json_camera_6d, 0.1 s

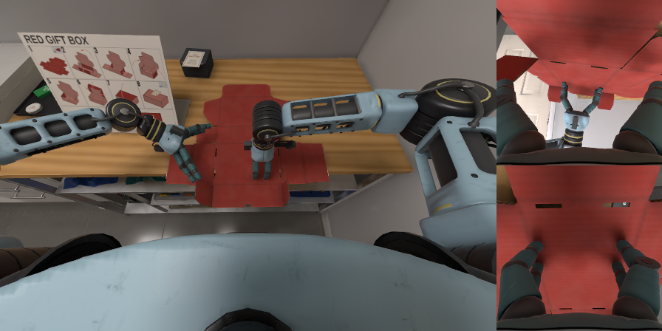R 40 -19 569, -1 35 94, 1 94 -35, 104, tips 19 -60 131, 19 61 131, -19 60 131, -19 -66 130. L -139 -40 527, 72 35 60, 3 -87 48, 112, tips 19 95 113, 19 -91 115, -19 -95 113, -19 93 114. Base. Head 0 63. Camera 1357, 0 -46 -89
{"right": {"position": [0.040, -0.019, 0.569], "rotation": [1.000, -0.006, 0.009, 0.009, 0.938, -0.345], "gripper": 0.104, "thumb": [0.019, -0.060, 0.131], "index": [0.019, 0.061, 0.131], "middle": [-0.019, 0.060, 0.131], "ring": [-0.019, -0.066, 0.130]}, "left": {"position": [-0.139, -0.040, 0.527], "rotation": [-0.693, 0.330, 0.640, 0.030, -0.875, 0.484], "gripper": 0.112, "thumb": [0.019, 0.095, 0.113], "index": [0.019, -0.091, 0.115], "middle": [-0.019, -0.095, 0.113], "ring": [-0.019, 0.093, 0.114]}, "base": [0.000, 0.000, 0.000], "head": [-0.006, 1.095]}

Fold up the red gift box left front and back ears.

{"right": {"position": [0.040, -0.014, 0.567], "rotation": [1.000, -0.008, 0.007, 0.009, 0.973, -0.229], "gripper": 0.110, "thumb": [0.019, -0.061, 0.132], "index": [0.019, 0.065, 0.129], "middle": [-0.019, 0.066, 0.130], "ring": [-0.019, -0.061, 0.131]}, "left": {"position": [-0.190, -0.032, 0.555], "rotation": [-0.673, 0.313, 0.670, 0.083, -0.868, 0.489], "gripper": 0.112, "thumb": [0.019, 0.094, 0.112], "index": [0.019, -0.093, 0.113], "middle": [-0.019, -0.095, 0.112], "ring": [-0.019, 0.094, 0.112]}, "base": [0.000, 0.000, 0.000], "head": [-0.005, 1.093]}
